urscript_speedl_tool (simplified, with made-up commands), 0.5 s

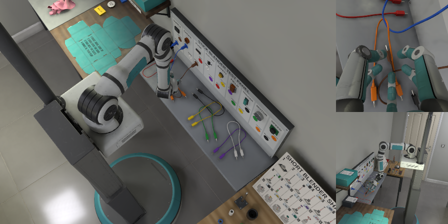R -97 1629 1025, 11 73 67, 90 21 -38, 44, tips 0 -30 147, 29 -9 147, 17 24 146, -18 24 147, -28 -10 146. Base. Camera 1692, -6 89 45, 100 7 0

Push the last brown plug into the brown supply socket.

speedl(in_tool([0.008, 0.005, 0.006, 0.37, -0.12, -0.40]), a=5)
rq_move(185)
set_thumb([0.000, 0.000, 0.000])
set_index([0.000, 0.000, 0.000])
set_middle([0.000, 0.000, 0.000])
set_ring([0.000, 0.000, 0.000])
set_little([0.000, 0.000, 0.000])
set_base([0.000, 0.000, 0.000])
